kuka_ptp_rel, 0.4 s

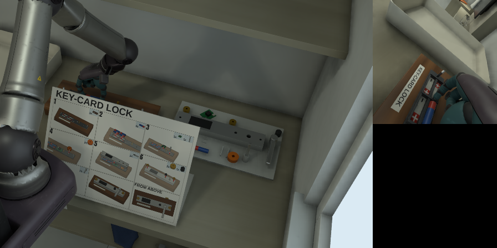R joints -23 58 -28 90 -110 -68 37, 515 137 873, 0 0 -100, -20 98 0, 36, tips 15 11 124, 15 81 125, 6 44 64, -10 43 57, -22 42 51. Torso joints 738. Base. Camera -358 -563 1938, 63 26 -73, 46 -88 9

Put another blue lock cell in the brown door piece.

PTP_REL {A1 -0.45, A2 -3.92, A3 -1.63, A4 1.85, A5 -0.62, A6 -0.77, A7 3.17}
GRIP(35.8)
SET_thumb({thumb_x -0.1, thumb_y 1.2, thumb_z 0.0})
SET_middle({middle_x 0.0, middle_y -0.3, middle_z 5.3})
SET_ring({ring_x 0.1, ring_y -3.0, ring_z 6.8})
SET_little({little_x 0.6, little_y -2.9, little_z 6.1})
